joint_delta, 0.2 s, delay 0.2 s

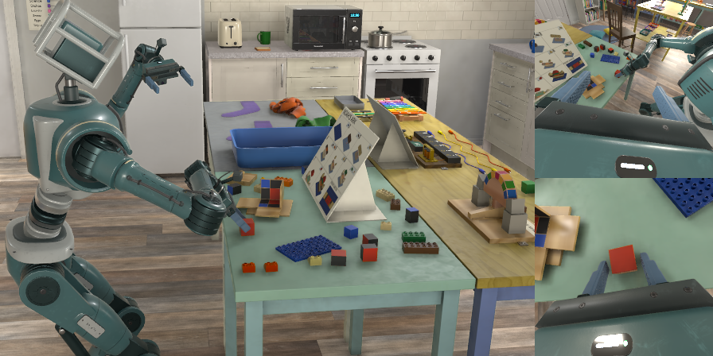R joints 63 40 -82 123 -152 92 90, 468 -143 34, 62 -10 -78, -19 -98 -1, 56. L joints 45 57 6 113 -55 88 -28, 372 236 378, 21 -91 -36, -98 -19 -9, 110. Torso joints 327. Base. Camera -156 -1854 797, 36 88 -32, 93 -38 1

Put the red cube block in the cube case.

R498503501502498496502480 B500500500
